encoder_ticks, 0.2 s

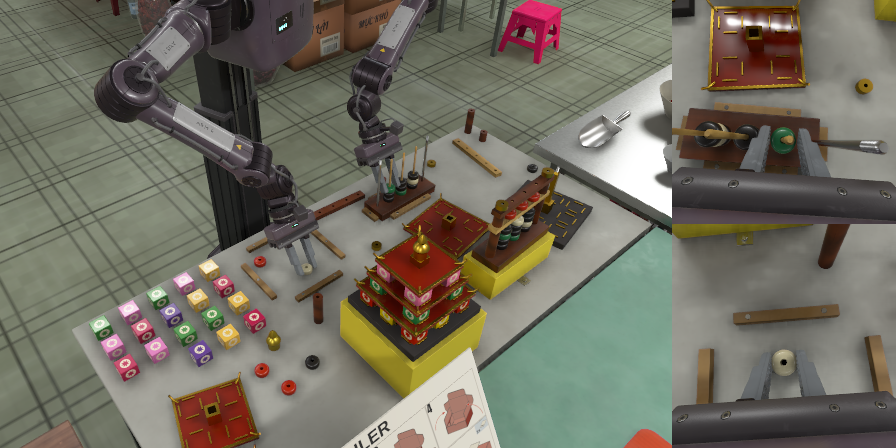R joints 80 82 -128 116 -20 -40 -57, 407 -388 836, 47 -17 -87, -35 -94 0, 27. L joints 84 5 -112 94 -55 -36 -26, 468 -88 890, 47 -17 -86, -35 -94 0, 31. Torso joints 794. Base. Camera 933 -1152 1812, -37 64 -67, 86 50 0
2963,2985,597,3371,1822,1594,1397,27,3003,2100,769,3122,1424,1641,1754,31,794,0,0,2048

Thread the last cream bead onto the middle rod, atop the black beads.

2990,3011,630,3411,1743,1584,1427,1,3024,2116,794,3165,1380,1643,1787,31,794,0,0,2048
